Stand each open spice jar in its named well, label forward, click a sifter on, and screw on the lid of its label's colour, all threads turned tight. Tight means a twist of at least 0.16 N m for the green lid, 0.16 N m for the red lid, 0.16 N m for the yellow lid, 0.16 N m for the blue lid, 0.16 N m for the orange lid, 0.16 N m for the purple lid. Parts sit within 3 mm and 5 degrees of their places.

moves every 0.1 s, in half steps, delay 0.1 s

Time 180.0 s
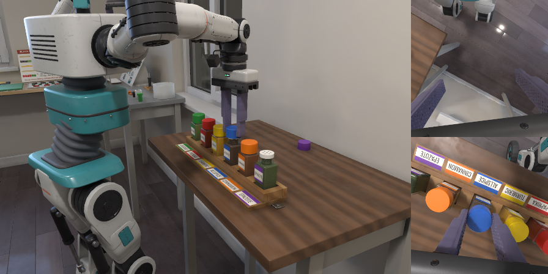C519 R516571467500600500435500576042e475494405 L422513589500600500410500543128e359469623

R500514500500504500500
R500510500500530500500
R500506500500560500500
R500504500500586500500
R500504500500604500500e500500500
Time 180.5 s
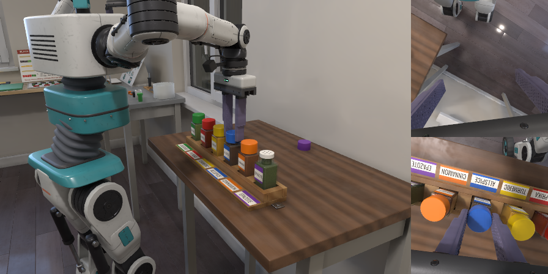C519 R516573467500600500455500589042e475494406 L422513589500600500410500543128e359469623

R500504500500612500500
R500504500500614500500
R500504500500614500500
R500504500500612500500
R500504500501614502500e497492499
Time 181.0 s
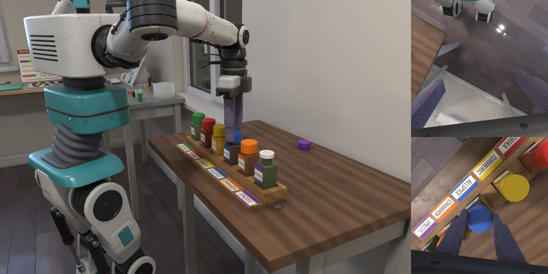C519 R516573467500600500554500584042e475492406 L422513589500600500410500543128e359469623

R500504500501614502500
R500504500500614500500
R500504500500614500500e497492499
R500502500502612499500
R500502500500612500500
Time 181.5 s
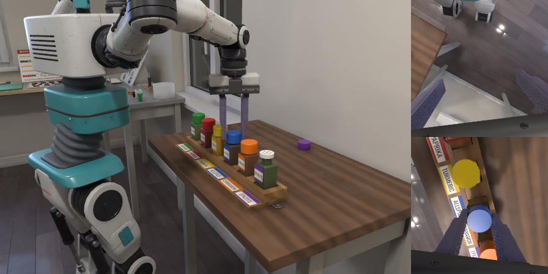C519 R516573467500600500600500492042e475489407 L422513589500600500410500543128e359469623

R500504500500614500500e501494502
R500504500500614500500
R500502500502614499500
R500502500502614499500
R500502500500614500500
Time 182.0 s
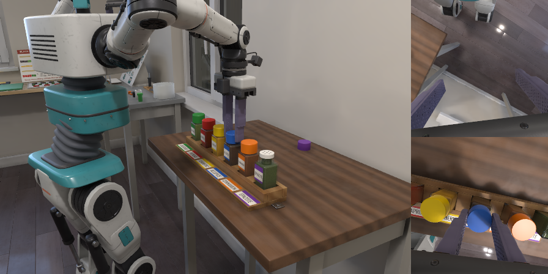C519 R516573467500600500531500405042e475485408 L422513589500600500410500543128e359469623

R500504500500612500500e502492503
R500502500500612500500
R500502500500614500500
R500502500500614500500
R500502500500612500500e499488506
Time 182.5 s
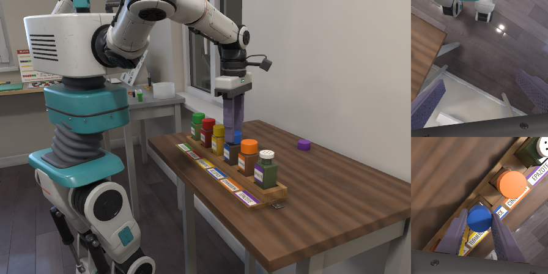C519 R516574467500600500439500421042e475483409 L422513589500600500410500543128e359469623

R500502500500612500500
R500502500500610500500
R500502500500594500500e502490506
R500502500500574500510
R500502500500542500507
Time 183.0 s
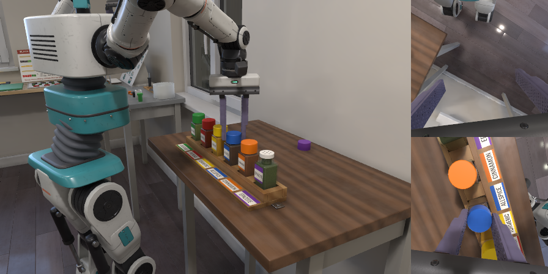C519 R516574467500600500401500511042e475479411 L422513589500600500410500543128e359469623

hold
hold
R500502500500494500500
R500500500500470500500
R500500500500440500500
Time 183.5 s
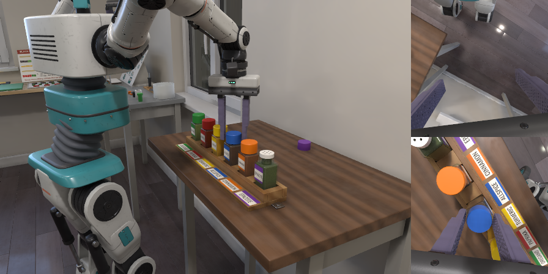C519 R516574467500600500404500527049e475478411 L422513589500600500410500543128e359469623

R500500500500414500500
R500500500500396500500e502518492
R500500500500390500500
R502500499500388500500
R500500500499388498500
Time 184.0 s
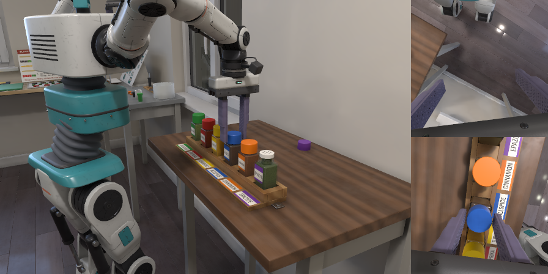C519 R516574467500600500415500448049e475482410 L422513589500600500410500543128e359469623

R500500500499388498500e497518492
R500500500500386500500
R500500500500386500500
R500500500500388500500
R500500500500392500500
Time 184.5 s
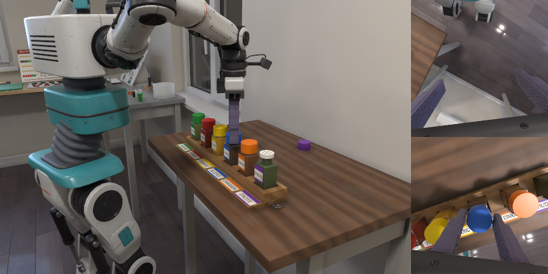C519 R516574467500600500506500400049e475485408 L422513589500600500410500543128e359469623

R500500500500406500500e501514494
R500500500500426500489
R500500500500458500500
hold
hold
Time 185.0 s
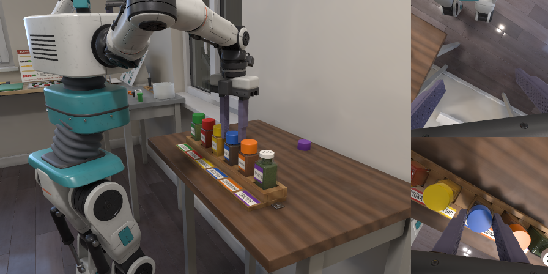C519 R516574467500600500574500433042e475488407 L422513589500600500410500543128e359469623

R500500500500504500500
R500500500500528500495
R500500500500554500500
R500500500500578500500
R500500500500594500500
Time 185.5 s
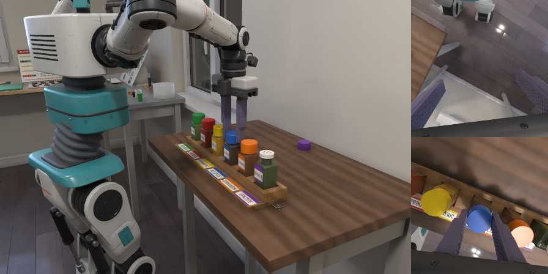C519 R516574467500600500552500415042e475486408 L422513589500600500410500543128e359469623

R500500500500600500500e498494501
R500500500500602500500
R500500500500602500500
R500500500500602500500
R500500500500602500500e499490503
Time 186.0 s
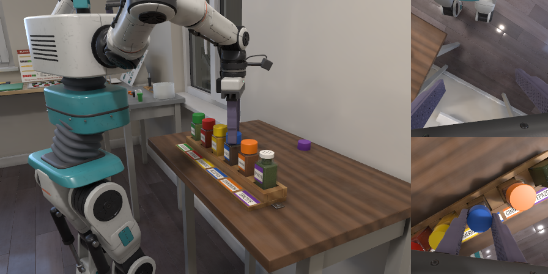C519 R516574467500600500469500405042e475484409 L422513589500600500410500543128e359469623

R500500500500602500500
R500500500500602500500
R500500500500598500500e501490504
R500500500500586500500
R500500500500570500500
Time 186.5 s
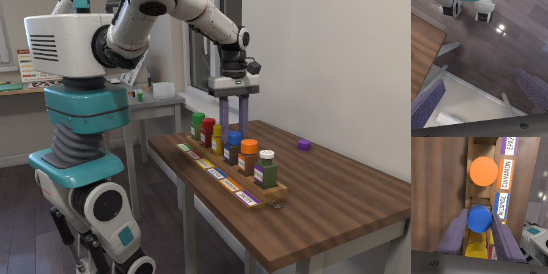C519 R516574467500600500404500471042e475481410 L422513589500600500410500543128e359469623

R500500500500546500500
R501500497500526500500
R499500498500514500500
hold
hold
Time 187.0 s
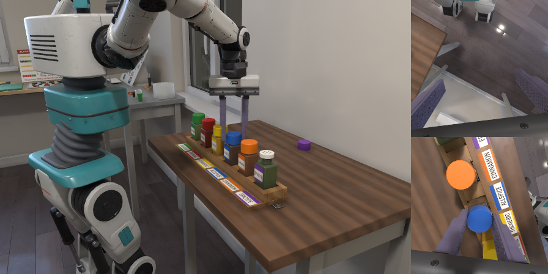C519 R516574467500600500400500508042e475479411 L422513589500600500410500543128e359469623

hold
hold
hold
R497500499
hold
hold
R497500499500502500518
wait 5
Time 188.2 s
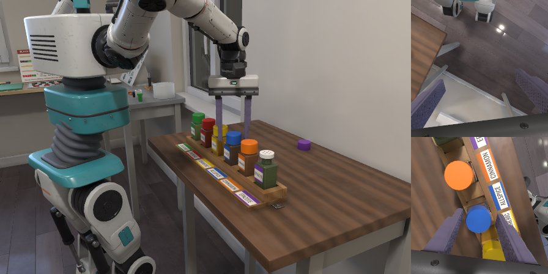C519 R516574467500600500400500508060e475479411 L422513589500600500410500543128e359469623

hold
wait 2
R500488500
R500476500
R500462500500498500500
R504456502500492500500
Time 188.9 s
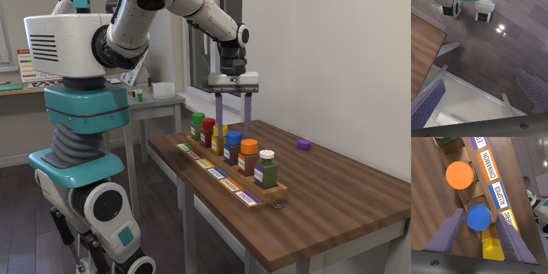C519 R516572467500600500400500508060e474478411 L422513589500600500410500543128e359469623

R514470510501470502500e509514496
R525490517501446502500e532528501
R538500525500420500500e549538506
R545500533499402498500
R549500535500394500500
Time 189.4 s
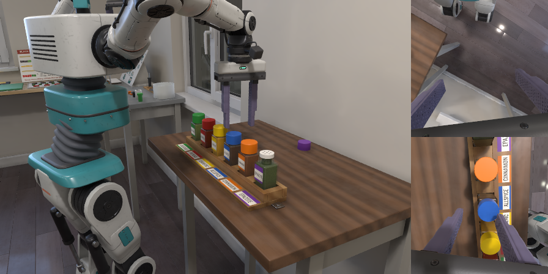C519 R521565471500600500405500469060e479483411 L422513589500600500410500543128e359469623

R549500535500390500500
R550500536499390498500
R550500536499390498500
R549502535502390499500
R549502535502392499500
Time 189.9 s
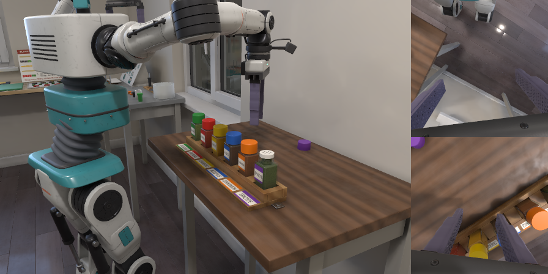C519 R535565481500600499479499402060e496496417 L422513589500600500410500543128e359469623

R549500535500392500500
R550500536499390498500
R550502536501390497500
R549504535502390499500
R549512535500390500500e533542555
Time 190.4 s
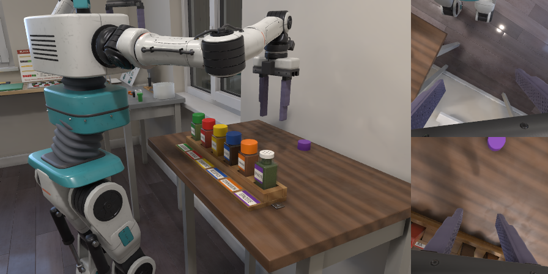C519 R549565491500600500575500433060e509514429 L422513589500600500410500543128e359469623

R549522535499390498500e528534553
R549528535501390497500
R547534536501390497500
R550532536501390497500
R550532536499390498500
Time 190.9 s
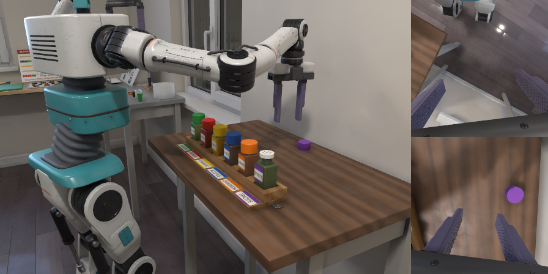C519 R563572501499600500595500532060e516524445 L422513589500600500410500543128e359469623

R549532535499390498500
R549532535501392497500
R547530531502400499500
R540528529500412500500
R528518520501438497500
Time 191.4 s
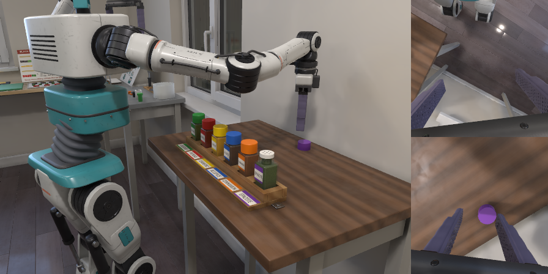C519 R577581511499600500514500599060e522527465 L422513589500600500410500543128e359469623

R515508509501466497500
R506504501
hold
hold
hold
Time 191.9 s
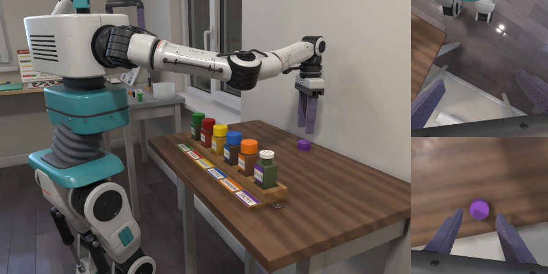C519 R580583513500600500491500600060e522527467 L422513589500600500410500543128e359469623

hold
R500502500
R500512500
R500526500
R500550500
R500564500
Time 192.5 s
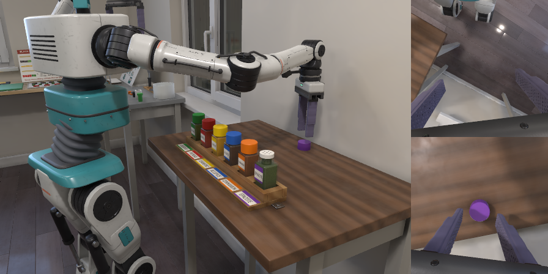C519 R580587513500600500492500600060e522528466 L422513589500600500410500543128e359469623

R500552500
R500530500500498500476
R500514500
R498506501
hold
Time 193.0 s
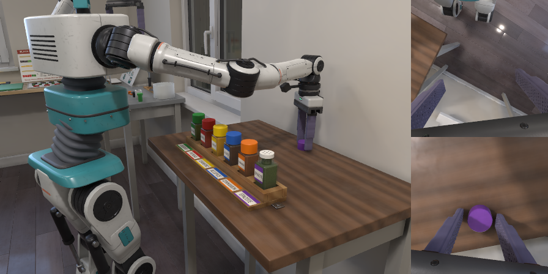C519 R580597513500600500491500600048e521531467 L422513589500600500410500543128e359469623

R501502502
hold
hold
R498496497
R495488489
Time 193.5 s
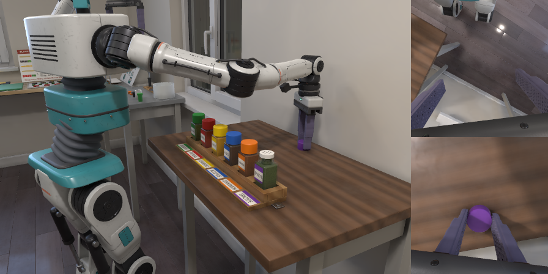C519 R580597513500600500491500600042e521532467 L422513589500600500410500543128e359469623

R482468469
R466452441
R451440415
R440434398
R436432391
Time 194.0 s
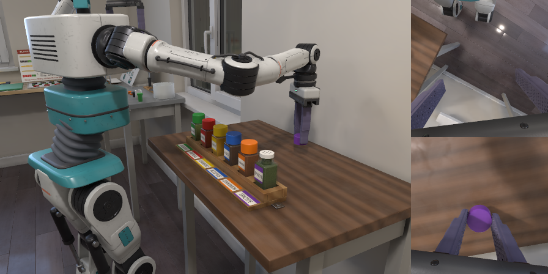C519 R570584495501600500491500600042e515524443 L422513589500600500410500543128e359469623

R435432390
R435432390
R435434390
R435446390
R435460390
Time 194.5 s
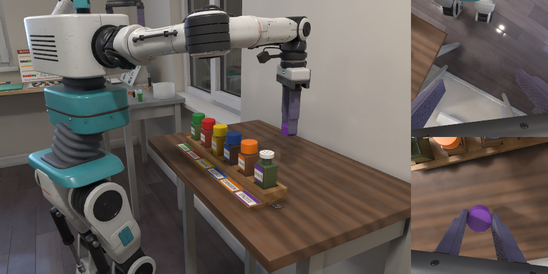C519 R554568468501600500491500600042e500502420 L422513589500600500410500543128e359469623

R438478390e395436449
R439492392e399456459
R441500400e408468469
R449502411498502501500e421480478
R466510441
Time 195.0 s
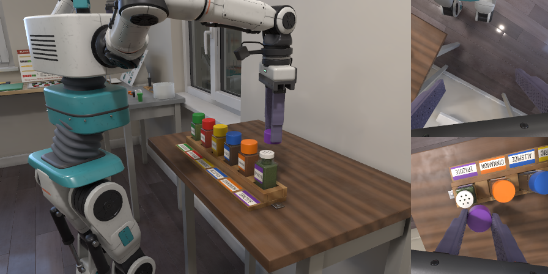C519 R537564438500600500491500600042e472485407 L422513589500600500410500543128e359469623

R482518469
R494514487
hold
hold
hold
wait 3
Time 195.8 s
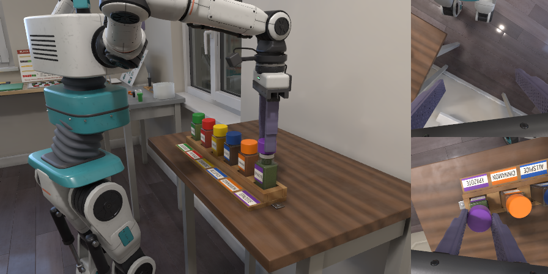C519 R533567432500600500492500600042e465484405 L422513589500600500410500543128e359469623

R501500502
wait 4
R500502500
R500506500
R500508500
R500510500
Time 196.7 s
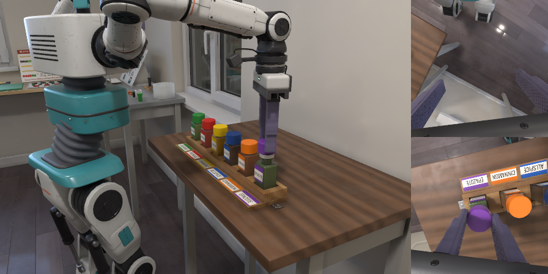C519 R533567432500600500492500600042e465484405 L422513589500600500410500543128e359469623

R500510500
hold
hold
hold
R500506500
R500514500
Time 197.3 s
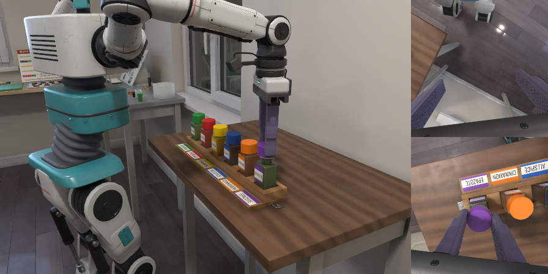C519 R533569432500600500492500600042e465485405 L422513589500600500410500543128e359469623

R500516500
R500514500500506500500
R500510500500530500500
R500506500500558500500
R500502500500586500500
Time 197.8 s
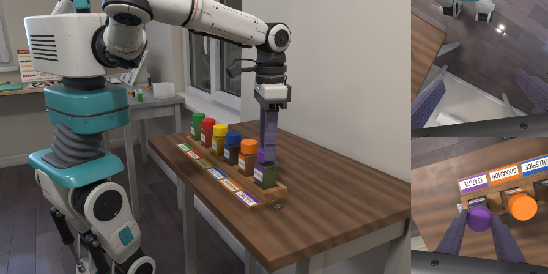C519 R533573432500600500502500600042e466485405 L422513589500600500410500543128e359469623

R500502500500604500500
R500502500500610500500
R500502500500612500500e501482509
R500502500500612500500
R500502500500612500500
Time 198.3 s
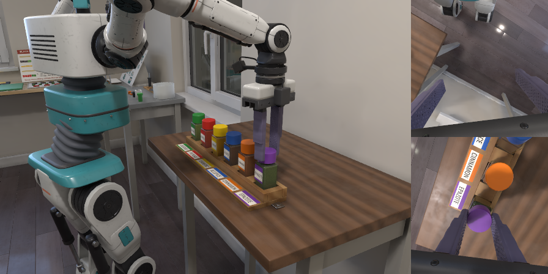C519 R533573432500600500583500556042e467479408 L422513589500600500410500543128e359469623

R500502500500612500500
R497502499500610500500
R497502499500612500500
R498502501500612500500e508476516
R500502500500612500500
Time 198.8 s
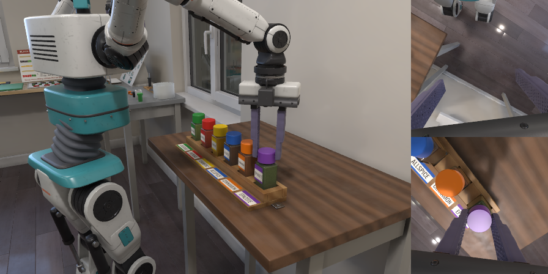C519 R533573432500600500589500454042e469472412 L422513589500600500410500543128e359469623

R500502500501612502500
R500502500501612502500
R498502501500610500500
R498502501500610500500
R498502501501612502500
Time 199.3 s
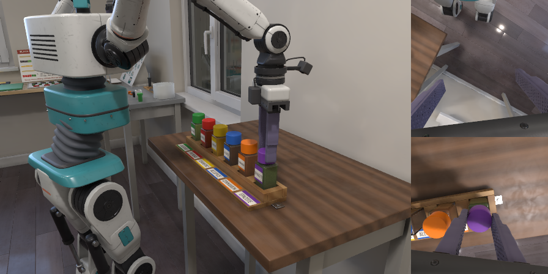C519 R533573432501600500502500400042e472464419 L422513589500600500410500543128e359469623

R498502501501612502500
R498502501500612500500
R498502501500612500500
R498502501501612502500
R498502501501610502500
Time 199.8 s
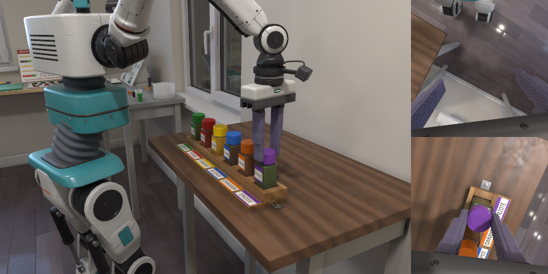C519 R533573432501600500413501451042e477455431 L422513589500600500410500543128e359469623

R498502501501610502500e522484545
R498502501501612502500
R498502501501608502500
R501502502501592502500
R501502502500572500510
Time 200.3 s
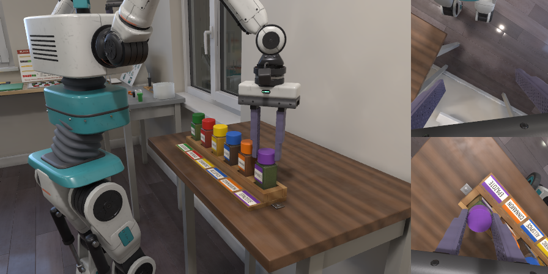C519 R533573432501600500415500552042e483451444 L422513589500600500410500543128e359469623

R500500500500542500507
R500500500
hold
hold
R500500500
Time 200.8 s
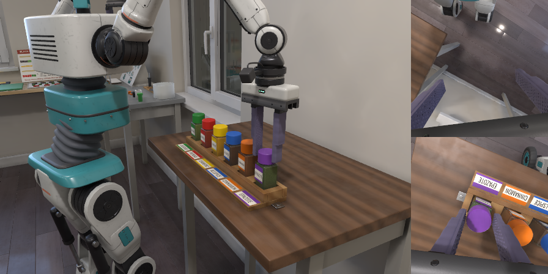C519 R533574432500600500438500578049e486450449 L422513589500600500410500543128e359469623

R500500500500494500500
R500500500500470500500
R500500500500440500500e485506467
R500500500500412500500
R500500500500396500500
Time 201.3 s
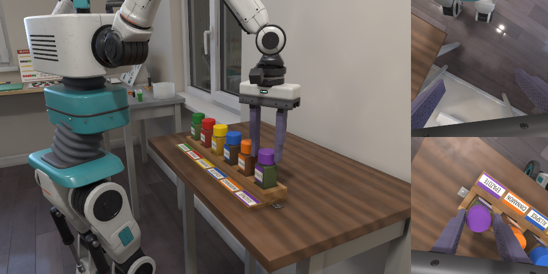C519 R533574432500600500416500554049e484450445 L422513589500600500410500543128e359469623

R500500500500390500500
R500500500500388500500
R500500500500388500500
R500500500500388500500
R500500500499386498500
